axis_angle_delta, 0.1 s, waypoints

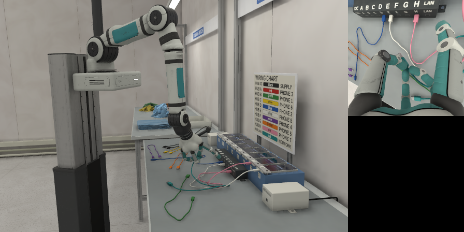R 505 26 954, 22 52 -82, -34 -75 -57, 10, tips 0 -10 130, 93 -30 143, 9 11 131, -9 11 131, -93 -30 143. Base. Camera 767 -1270 1366, -27 95 -16, 96 27 -3

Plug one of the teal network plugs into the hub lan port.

position: 1.3 0.1 0.2; rotation: 0.05 -0.09 -0.99 6.7; gripper: 0.8; thumb: 0.0 0.0 0.0; index: 0.1 0.0 0.0; middle: -0.1 0.0 -0.1; ring: 0.2 0.0 -0.1; little: 0.0 0.0 0.0
base: 0.0 0.1 0.0
